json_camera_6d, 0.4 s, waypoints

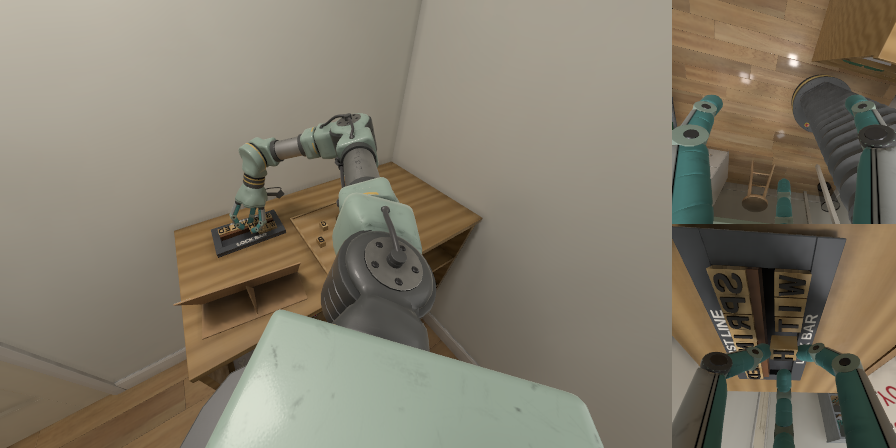R -286 3 735, -30 81 51, 7 55 -83, 29, tips 0 -25 147, 20 12 147, -17 10 146. L -428 324 126, 0 73 68, 27 -66 70, 142, tips 0 82 147, 71 -41 147, -71 -41 147. Base. Head -74 43. Camera 1412, 0 -73 -68
{"right": {"position": [-0.286, 0.003, 0.735], "rotation": [0.953, 0.211, 0.220, 0.070, 0.551, -0.832], "gripper": 0.029, "thumb": [0.000, -0.025, 0.147], "index": [0.020, 0.012, 0.147], "middle": [-0.017, 0.010, 0.146]}, "left": {"position": [-0.428, 0.324, 0.126], "rotation": [-0.962, -0.189, 0.199, 0.274, -0.656, 0.703], "gripper": 0.142, "thumb": [0.000, 0.082, 0.147], "index": [0.071, -0.041, 0.147], "middle": [-0.071, -0.041, 0.147]}, "base": [0.000, 0.000, 0.000], "head": [-1.292, 0.751]}

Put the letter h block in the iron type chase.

{"right": {"position": [-0.281, 0.016, 0.748], "rotation": [0.950, 0.213, 0.230, 0.071, 0.567, -0.821], "gripper": 0.015, "thumb": [0.000, -0.023, 0.146], "index": [0.017, 0.008, 0.145], "middle": [-0.018, 0.010, 0.146]}, "left": {"position": [-0.428, 0.324, 0.126], "rotation": [-0.962, -0.189, 0.198, 0.274, -0.657, 0.702], "gripper": 0.142, "thumb": [0.000, 0.082, 0.147], "index": [0.071, -0.041, 0.147], "middle": [-0.071, -0.041, 0.147]}, "base": [0.000, 0.000, 0.000], "head": [-1.292, 0.751]}
